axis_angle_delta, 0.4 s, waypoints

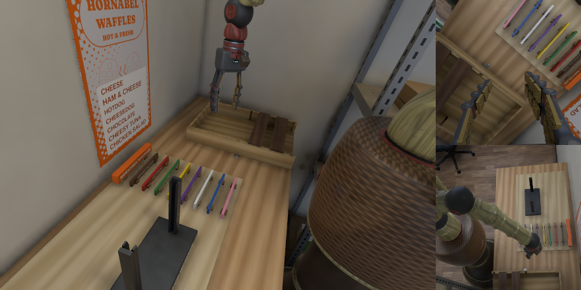R 567 14 237, -3 3 -100, 51 86 1, 65. Camera 210 656 574, 40 -72 -57, -82 -56 13

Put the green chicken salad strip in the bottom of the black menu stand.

position: 3.6 12.5 -7.1; rotation: 0.06 0.06 -1.00 24.9; gripper: 1.9
